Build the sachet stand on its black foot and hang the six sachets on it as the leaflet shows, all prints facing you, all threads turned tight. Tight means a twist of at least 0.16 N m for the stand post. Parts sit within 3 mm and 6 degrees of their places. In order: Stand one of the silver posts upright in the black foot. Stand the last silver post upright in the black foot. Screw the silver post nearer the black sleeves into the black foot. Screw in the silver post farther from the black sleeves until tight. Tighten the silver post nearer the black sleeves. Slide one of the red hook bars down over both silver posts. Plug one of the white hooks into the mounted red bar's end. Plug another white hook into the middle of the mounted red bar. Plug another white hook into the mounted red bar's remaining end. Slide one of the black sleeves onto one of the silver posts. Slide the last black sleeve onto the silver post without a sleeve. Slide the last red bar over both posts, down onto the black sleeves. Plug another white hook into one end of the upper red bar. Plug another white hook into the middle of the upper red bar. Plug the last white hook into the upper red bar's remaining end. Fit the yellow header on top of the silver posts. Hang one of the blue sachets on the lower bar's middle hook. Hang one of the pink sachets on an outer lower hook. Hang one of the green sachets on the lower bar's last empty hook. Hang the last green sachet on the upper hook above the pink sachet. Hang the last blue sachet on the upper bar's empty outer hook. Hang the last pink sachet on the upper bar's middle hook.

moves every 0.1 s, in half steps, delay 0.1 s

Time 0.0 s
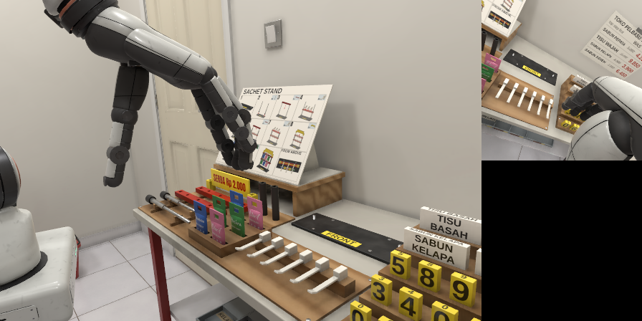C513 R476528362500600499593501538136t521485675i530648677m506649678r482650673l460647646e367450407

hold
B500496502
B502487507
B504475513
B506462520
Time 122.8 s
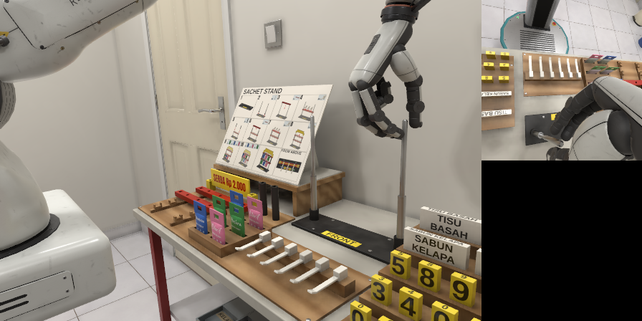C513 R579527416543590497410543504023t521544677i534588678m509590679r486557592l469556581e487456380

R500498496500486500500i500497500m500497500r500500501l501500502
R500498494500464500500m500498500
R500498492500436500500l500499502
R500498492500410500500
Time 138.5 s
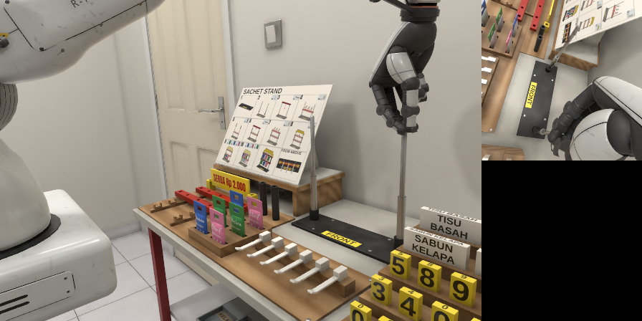C513 R580528415506590456487544589000t521562674i533570675m508568673r486558583l470558575e489457377

R504498508502590496500r500502498
R506498506502590496500t504525489i498491496
R508496504502588496500r500502499
R508498500502588496500m500494497
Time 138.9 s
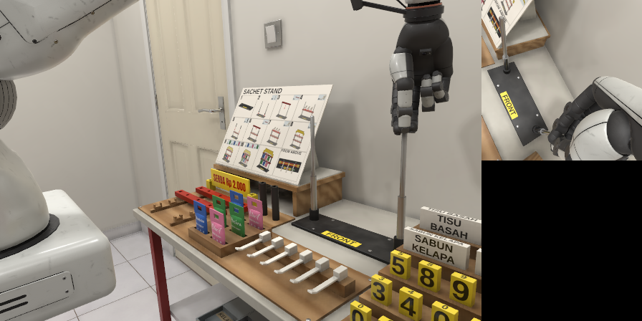C513 R579528415477590463546544577000t522561674i532569676m508568673r486560580l469559572e487451375

R508498500500588496500
R508496498498588496500
R508496496498588496500
R508496494498590496500
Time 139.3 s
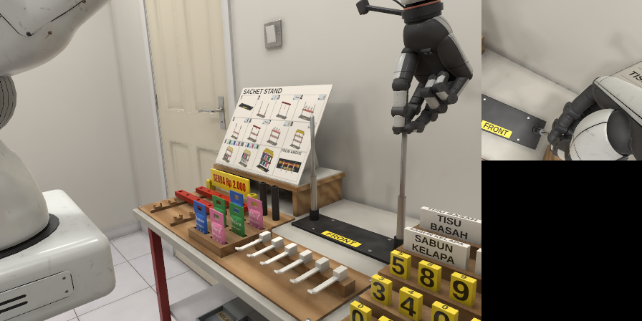C513 R579528416460590485584543532000t522561675i533569675m508568673r486561580l469559572e483446374

R508496492498590498500
R506496490498592498500
R504496488498596498500
R501496486498598500500
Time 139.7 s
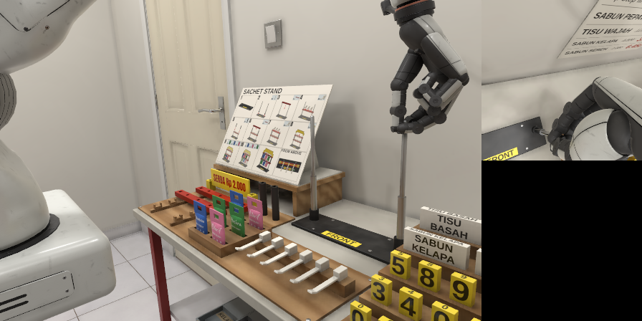C513 R579528417460591514586542471000t522561675i533569675m508567673r486561580l469559572e480442374

R499496486498602500500
R497496484496606500500
R495496484496610502500
R493498484498612502500
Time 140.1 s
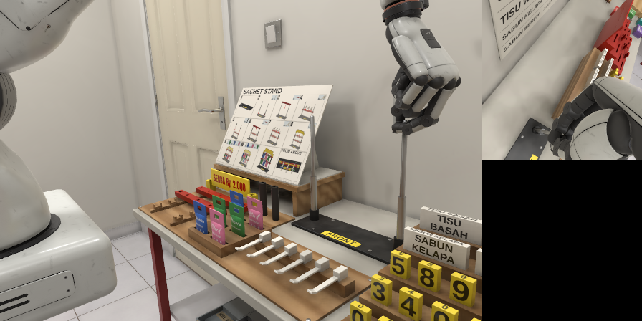C513 R579528417482591538542542419000t522561674i533569675m508567673r486561580l469559572e478442376

R491498484500616502500
R487498486498618504500
R488498488500618504500
R486498493500618504500t504526489
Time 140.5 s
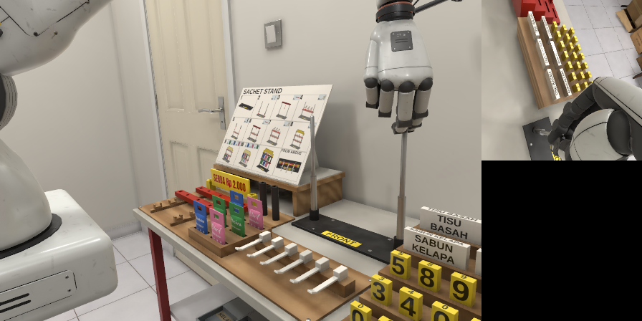C513 R580528417518590539467543416000t521561675i533568675m508567673r486561580l469559572e481446379

R486498495500614504500
R486498497502610502500
R486498499502598502500
R488498498502574502500
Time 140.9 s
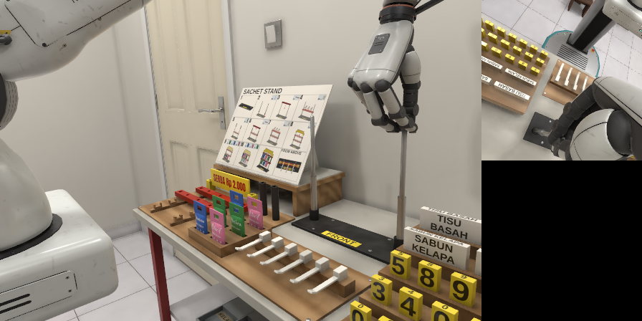C513 R581528416541590513415543469000t521560675i532566674m508567673r486561580l469559572e486454380

R488498498504550502500
Ri498495498
R488498496502506500500t505528488
hold
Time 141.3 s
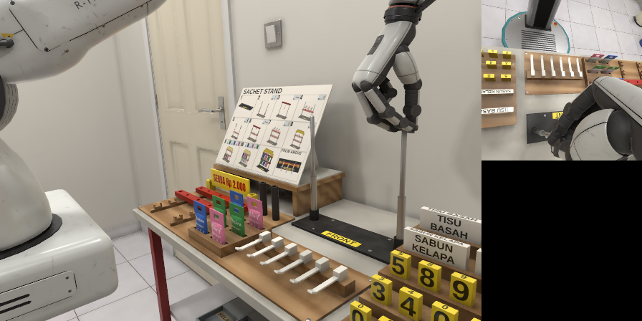C513 R581528416543590497410543503000t520560675i532565674m508567673r486561580l469559572e488457380

hold
Rt505524490i499497499m500497499r499500501l500500501
Rt503510496i501506501m500506502r500499502l501497503
Rt502493500i502511502m501515504r500497509l501499506
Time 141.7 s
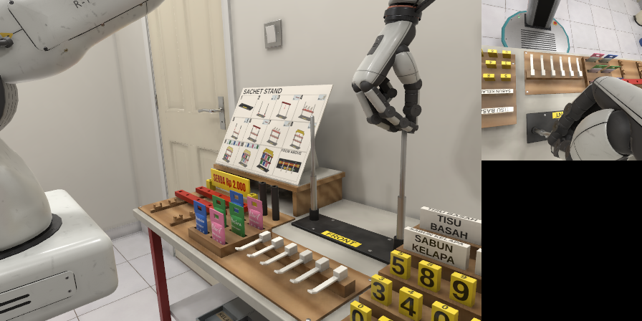C513 R581528416543590497410543503000t520560675i532566675m508567673r486560580l469559573e488457380

Rt502487502i503519504m501519505r500497512l501498507
R488498498t502486502i502519504m501519506
Ri501517502m501516504r500500505
Rt500498500i499505500m500504501l500500502
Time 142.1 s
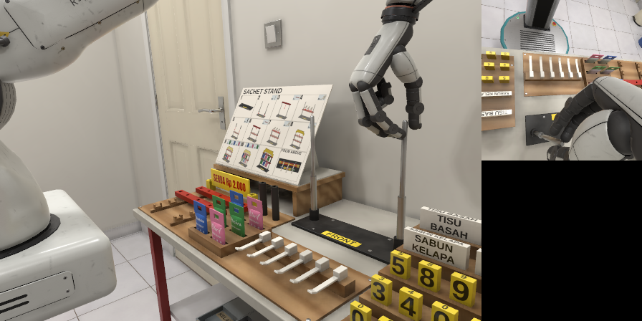C513 R579528416543590497410543504019t522546677i534585678m509587678r486557592l470556581e487456380

Ri499499500m500499500l500500502
R498496498500490500500m500496499l500500502
R498490496500470500500i500498500l501500502
R500482494500446500500
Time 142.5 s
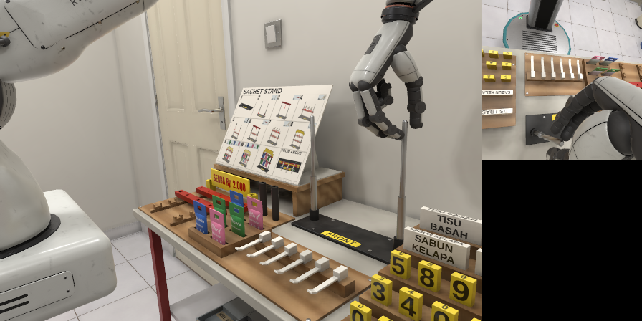C513 R580527416543590500410543498020t522546677i533587678m509587678r486557594l469556583e487456380

R500476490500424500500l501499501
R502472490500410500500l500499501
R502472492498406500500
R504472492498404500500
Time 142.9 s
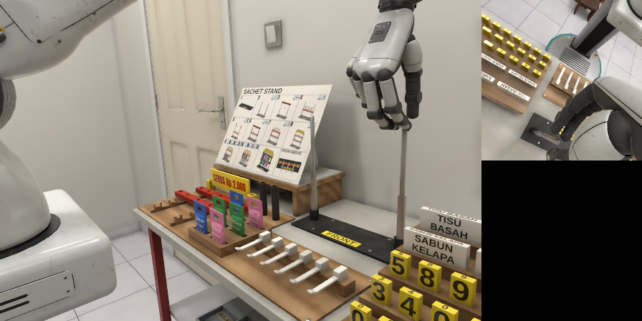C513 R580522415536590524426543449020t522546677i533587678m509587678r486557594l470555584e485451379

R504472494498404500500
R504474496498418500500
R504482498498438500500
R502488498498458498500
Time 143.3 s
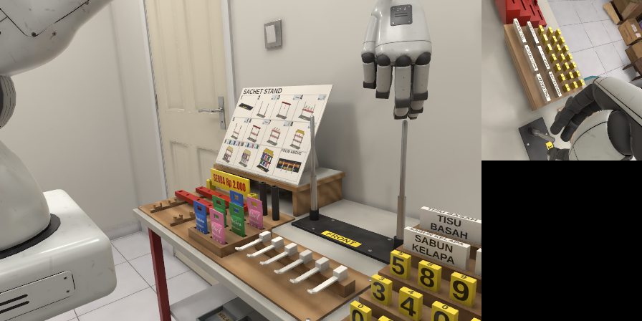C513 R580517415513591541473543414020t522546677i533587678m509587678r486557594l469555585e481446378

hold
hold
hold
R498496498500500500500t500499500i500503501m500499500
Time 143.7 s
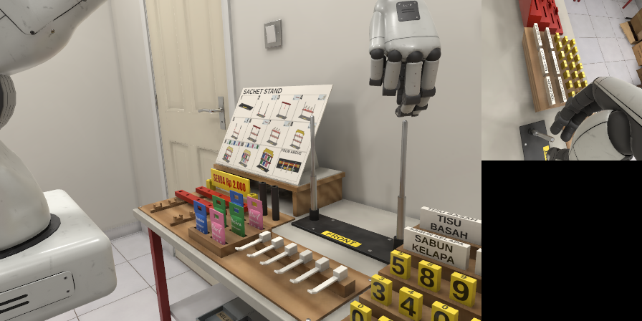C513 R580516415508591541484542411020t522546677i533587678m509587678r486557594l469555585e480444377

Rt499486503i499518504m499490491
Rt499465504i498540504m498474466
Rt500449500i495549499m499479445
Rt501458496i490539494m501491447
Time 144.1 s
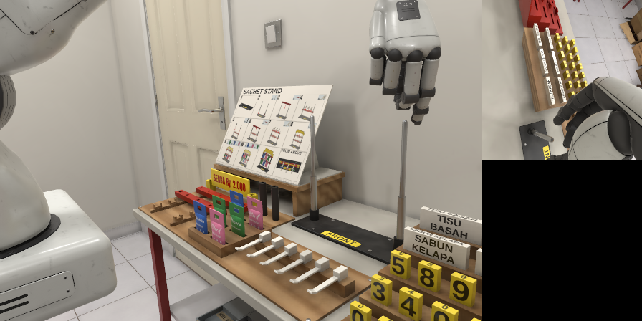C513 R580516415508591541484542411051t520520681i532619683m507565652r486557594l469555585e480444377

Rt501474494i492520494m502499470
Rt500489497i494509497m501498489
Rm500500494
hold
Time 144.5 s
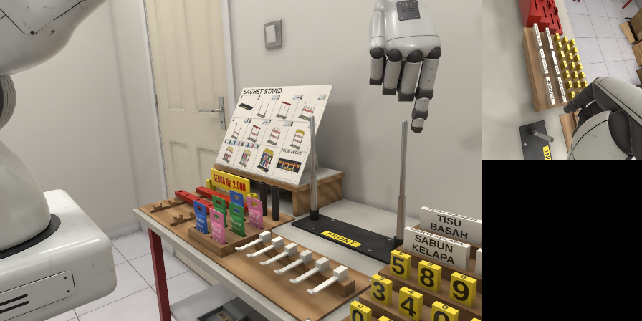C513 R580516415508591541484542411098t521485675i522647677m509560609r486557594l469555585e480444377

Rt500505501i499497501
R498502500498500498500t500510502i500488502
R498504500498500496500t500513501i500483502
R496510500496502494500t500513500i500487500
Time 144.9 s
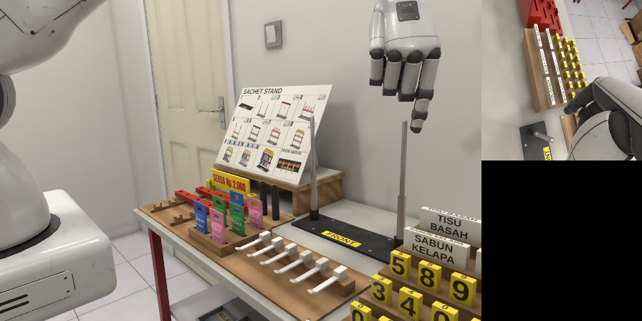C513 R580517415509591540484541410087t521492677i521639678m509562606r486557594l469555585e480444378

R496516500494502490500t500510500i500490500
R494520500490502488500t500511500i500489500
R494522500489502486500t500512500i500489500
R494522500489502486500t500510500i500490500
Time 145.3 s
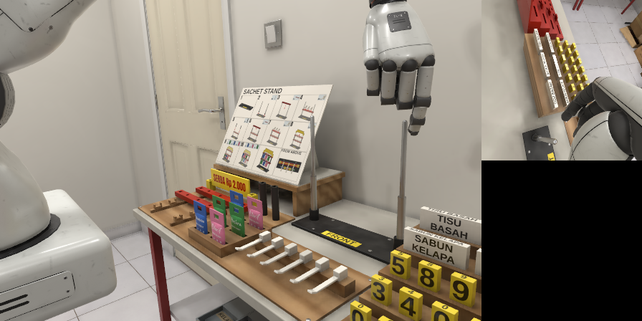C513 R580521415516592535486537408063t521508677i521622678m509562606r486557594l469555585e477442378

R494522500489502486500t500510500i500489500
R494522500489504484500t500509500i500489500
R494522502489502484500t500509500i500488500
R494524502489502486500t500510500i500487500
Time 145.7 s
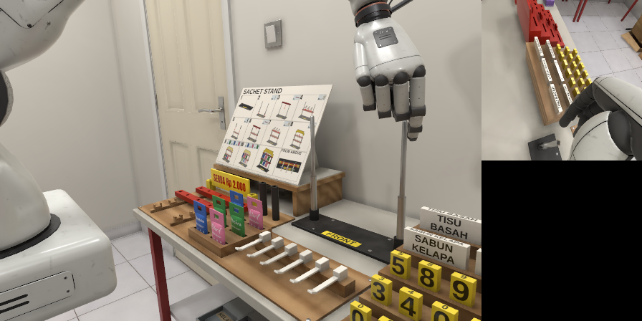C513 R580526415527592528488532406043t521520677i522608678m509562606r486557594l469555585e473439380

R494522500489502486500t500510500i500494500
R494524500489502486500t500510500i500494500
R494522500491502486500t500502499i500494499
R494524500491502486500t501511497i502483496m500500497r500500497l501501498
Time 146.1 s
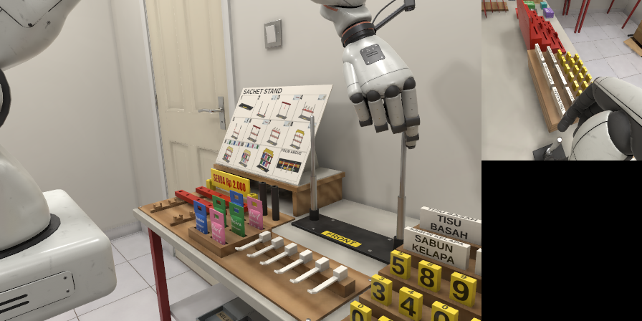C513 R579531416536591521490526404026t521532677i522598679m509562606r486557594l469555585e471438382

R494526500492502488500t500504500i499499500m500501500r500500501l501500500
R496532500492502490500t500508499i500495499m500500499r500500499l500500499
R498536500496500494500t501516496i501487496m500500496r500501496l500501497
R498542498498498496500t500499500i500501500m500500501r500500501l500500501
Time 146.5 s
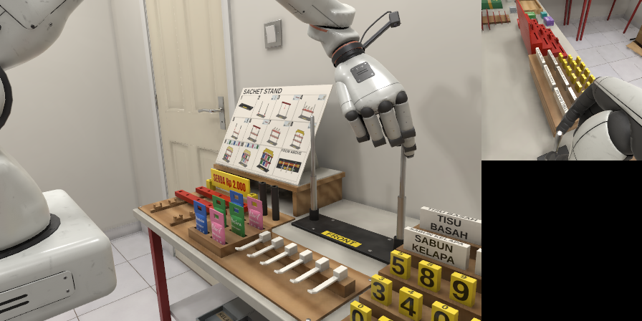C513 R579538416543589515491521403014t522541675i522589677m509562604r486557593l470556583e470438385

R498544496t499493502i498511502
R496546498500498500500i498513503r500500503l500500502
R498546498l500500501
R498548498500498500500
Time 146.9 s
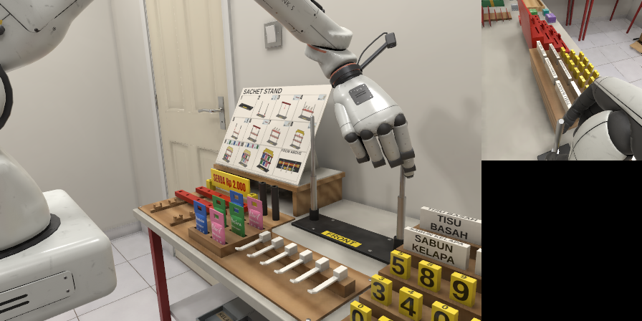C513 R579548416544588515493520402020t521538676i522595678m509562605r486557594l469556584e472441387

R500548498
R498546498500498500500l501500500
R498548498500496500500
R498546498
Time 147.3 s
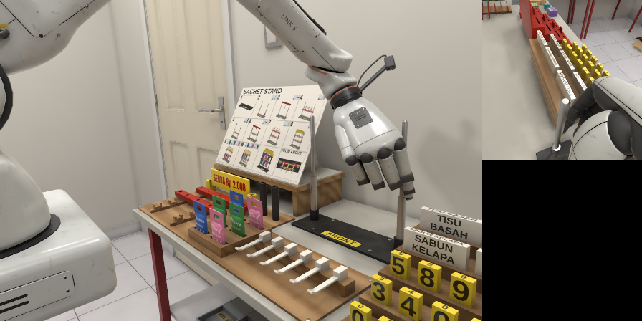C513 R579559416544589516494520402021t521537676i522595678m509562605r486557594l470556585e474445389

R498546496502498500500
R500544498502498500500
R498546498500498500500
R498548498500498500500
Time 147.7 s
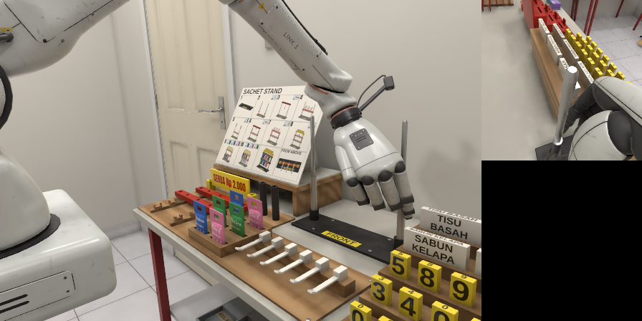C513 R579569416543588517496521402021t521537676i522595678m509562605r486557594l470556585e477449390

R498546498500496500500i500501500
R500540498m499500500
R498534498500498500500
R500526498502496500500
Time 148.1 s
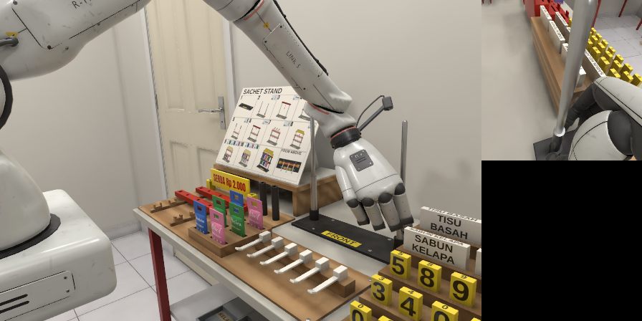C513 R579579416543589517498520402021t521537676i522596678m508562606r486557594l470556585e480454392

R498522498
R498518498500496500500
R498516498
R498518498500496500500i501500500
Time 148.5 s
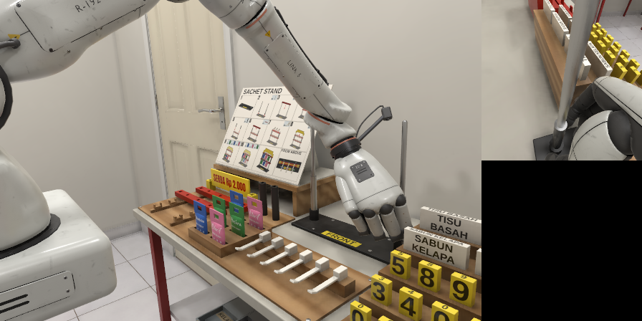C513 R579584416542589519501521402021t521537676i522596678m508562606r486557594l470556585e481457392

R498518498
R498514498500498500500
R500508498500498500500
hold
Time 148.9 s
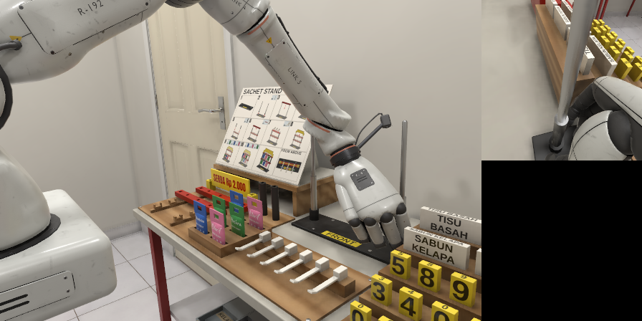C513 R579588416542589520502520402021t521537676i523596678m508562606r486557594l470556585e482458393

Ri499501500
hold
Ri498501500
Ri498502500
Rt501504500i500497500
Rt500504500
Rt500504500m499500500
Rt500503500i500497500m499500500
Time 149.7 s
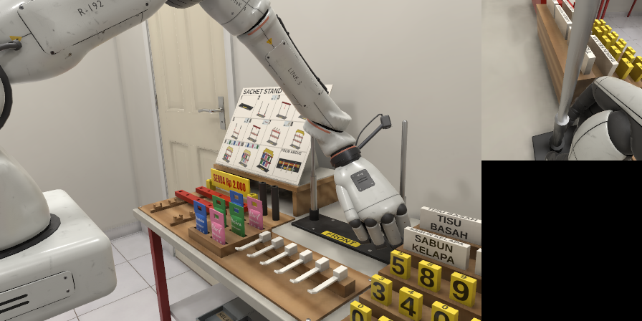C513 R579588416542589520503520402017t521540676i523594678m508562605r486557594l470556585e482459393

Rt500503500i500497500
Rt500503500i501497500
Rt500498500i501497500
Rt500498500i501497500m499500500
Ri500497500
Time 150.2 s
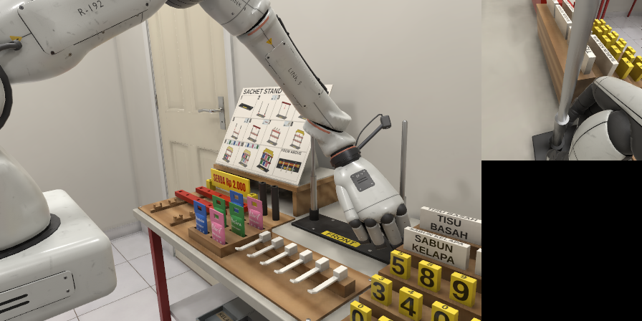C513 R579588416542589520503520402013t521542677i524590678m507562605r486557594l470556585e482459393

Ri500496500
Ri500496500
Ri501496500
Rt500502500i500499500m499500500
Rt501510498i502492497m499500498r500500498l500500498
Rt502519495i503483494m500500495r500500496l500500496
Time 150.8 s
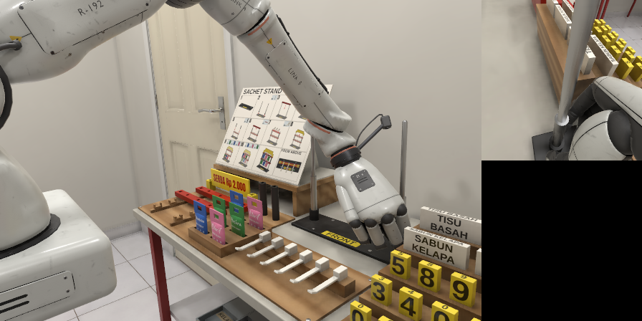C513 R579588416542589520503520402011t521542677i525586678m506562605r486557594l470556585e482459393

Rt501514496i501487495m501500495r500500496l501501496
R498498500500510498500i499487496m502500495r500500496l501501496
R498496502500524498500t501514496m501500496r500500496l501501496
R496496502500532500500i500486495m501500496r500500496
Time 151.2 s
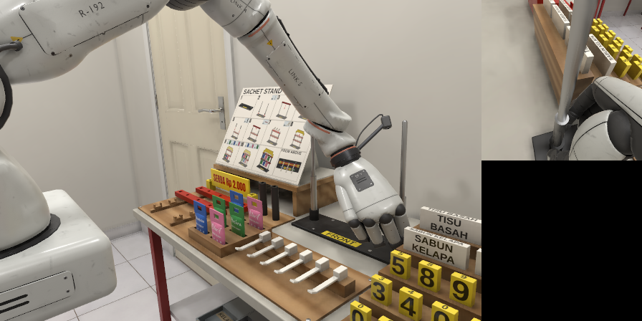C513 R579588416543588517498520402008t520544676i526585678m507562598r486557589l470557579e482459393

R496498502500536500500t504515496i500484494m501500496r500501496l500501497
R496498502500536500500t506515496m501500496r499501496l500501497
R496498504502536500500t507518496i501482494m501500496r499501496l500501497
R496498504502536500500t507521494i501479492m501501496r499501496l500501497
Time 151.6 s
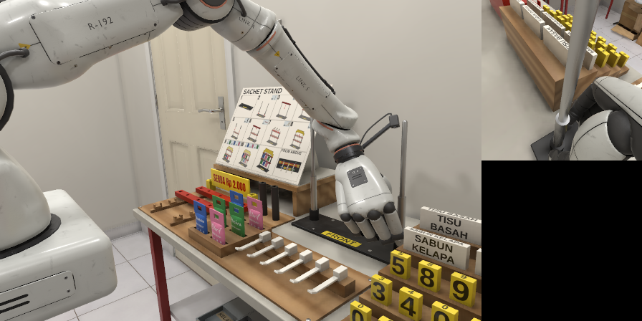C513 R579588416547588505472520406008t518544676i524584678m509562593r486558583l470558575e484467397

R496498504500538500500t508524493i502476491
R498500504500536500500t509527491i503473489m500502498r500502498l500501498
R496500504502536500500t511530490i505471488r500502499
R496500502502528500500r500502499
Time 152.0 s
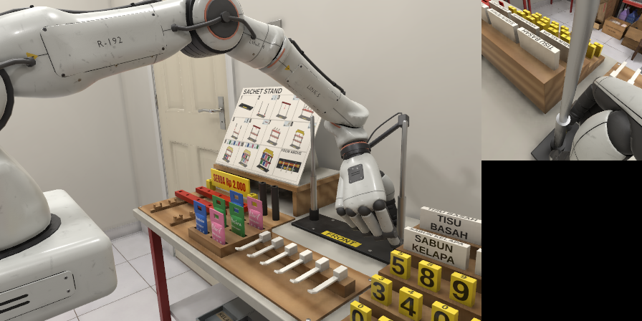C513 R580588416547588493449520417008t516545676i523584678m509564590r486559580l469559572e487478399

hold
Ri500470487
hold
Rt511527491
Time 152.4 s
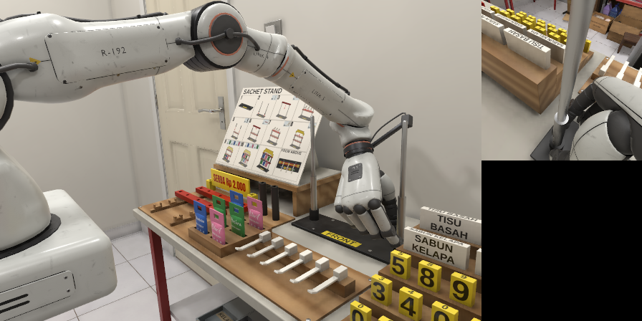C513 R579588417546588489441521422007t518546675i530584678m509564589r486561579l469559572e488484399

Rt505513496i498485494
Rt499500500i499500500
Rt500499500i500501500
Rt501499500i501502500
Rt501499500i500502500
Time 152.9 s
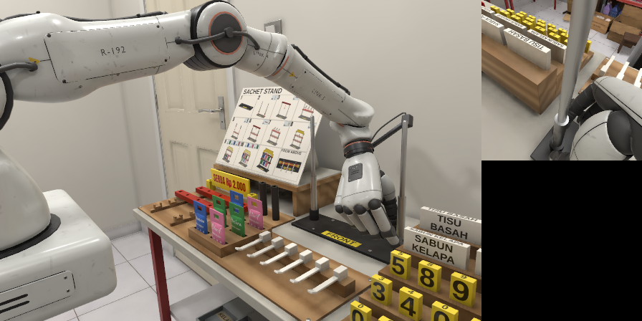C513 R579588416546588489441521422011t516543676i529585678m509564589r486561579l469559572e488484399

Rt501498500i500503500
Rt503495500i497507500m500498506r500497504l500499502
Rt505495501i496506500m500499508r500497509l501497508
Ri495504500m500500508r500497509l501498505
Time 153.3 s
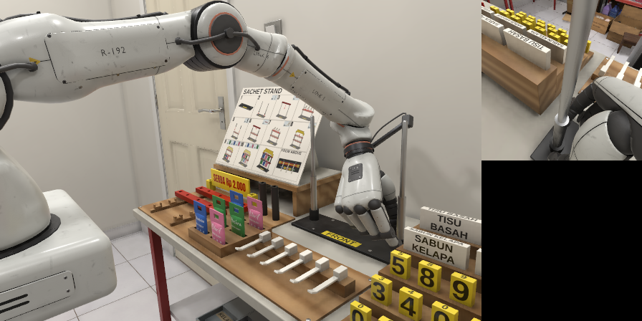C513 R579588416546588489441521422017t518539676i527591678m509563593r486558582l469559573e488484399

Rt502501501i496502500m500500508r500499504l501498508
R500498498500486500500t500502500i497501500m500499507r500500503l501499506
R500498494500464500500i498501500m500500503r500501504
R498498492500448500500i498501500m500500503r500500503
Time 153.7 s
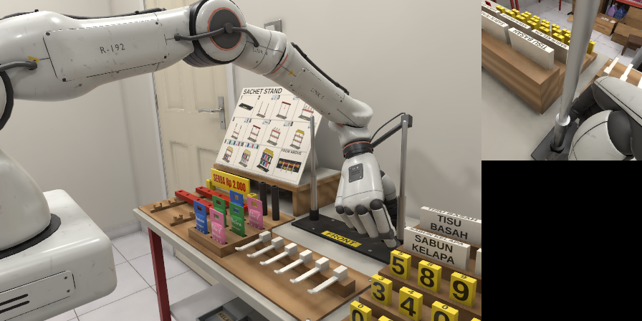C513 R579588416547588492447521418018t521539677i523593678m509562603r486557590l470556583e488482399

R498498492500442500500r500500503l500500501
R498498492500440500500
R500498490500442500500i499502500
R500498492500452500500m499500501
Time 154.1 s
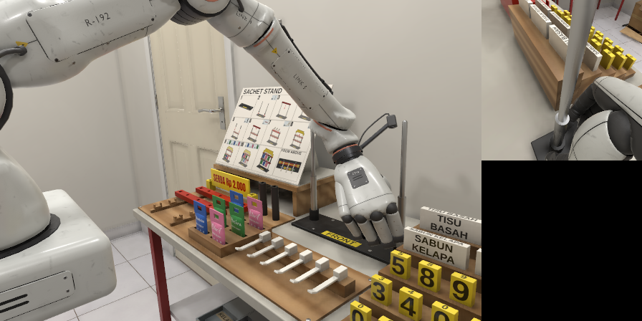C513 R579588416545588513487521403017t521539677i521593678m509562605r486557593l469556585e484465396

R498498496500474500500i499503500
hold
hold
Ri499502501
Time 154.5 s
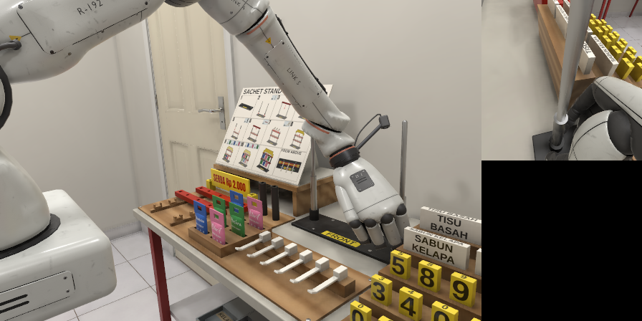C513 R579588416542588520504520402018t521539677i521594678m509562606r486557594l469556585e482458393

Rt500505500i500497500
Ri501496500
Ri501495500
R500498498t500499500i501496500m499500500
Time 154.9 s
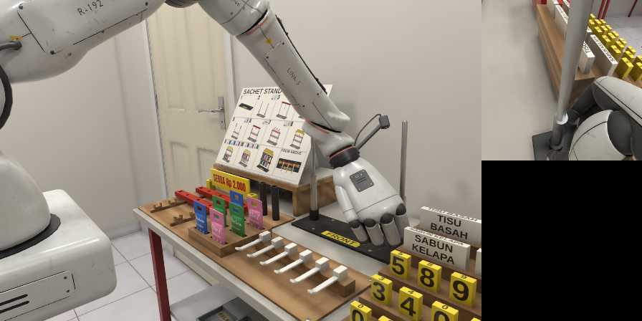C513 R579588416542588520503520402013t521543677i522592678m509562606r486557594l469556585e482458393

Ri501496500
Ri501495500
hold
Rt500504499i500497499
Rt502516496i502486495m500500497r500500497l501500498
Rt503528491i504475490m500499495r500500496l501501496
